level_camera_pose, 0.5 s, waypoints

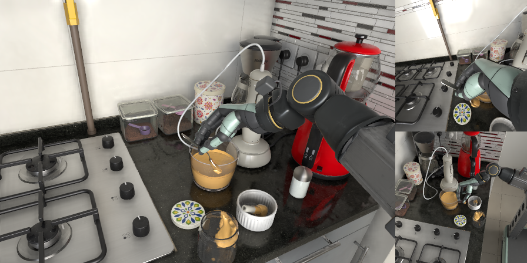R 23 304 470, -66 73 -18, -25 2 97, 4, tips 16 36 125, 24 55 125, 7 55 125, -10 43 55. Camera 493, 2 50 86, 100 -4 0
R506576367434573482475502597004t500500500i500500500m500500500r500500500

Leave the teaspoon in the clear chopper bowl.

R505583397438578493488500599000t503517494i498490496m499494498
